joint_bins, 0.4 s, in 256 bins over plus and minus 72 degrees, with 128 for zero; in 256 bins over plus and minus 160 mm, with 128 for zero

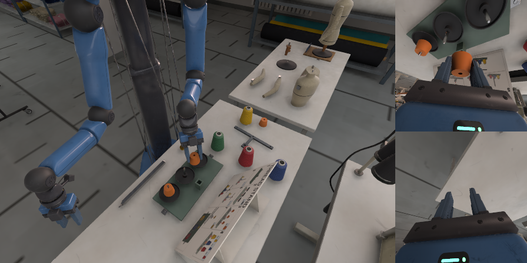R joints 46 14 88 5 -91 -22, 434 -551 134, 19 -8 -98, 40 92 0, 40. L joints -39 3 104 -9 -84 20, 458 -43 159, 40 -12 -91, 31 95 1, 44. Torso joints 759. Base. Camera 901 -305 884, -57 36 -74, 55 84 -1

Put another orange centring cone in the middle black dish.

128 128 128 128 128 128 110 118 131 117 125 135 136 83 128 128 128 128
